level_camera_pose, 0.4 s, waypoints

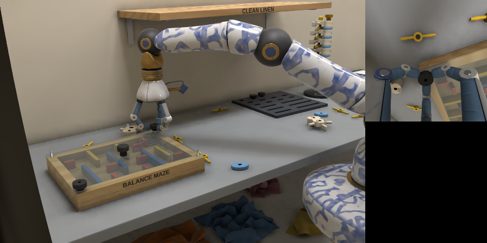R -94 380 1082, -1 100 -1, -30 -1 -95, 25, tips 0 -22 132, 19 9 132, -17 10 133. Base. Camera 433, -1 32 95, 100 3 0
R477595521499600499470499405025t500500500i500500500m500500500 B500500500

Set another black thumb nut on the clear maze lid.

R476595521499600499405499469022t500501499i498499499m500498499
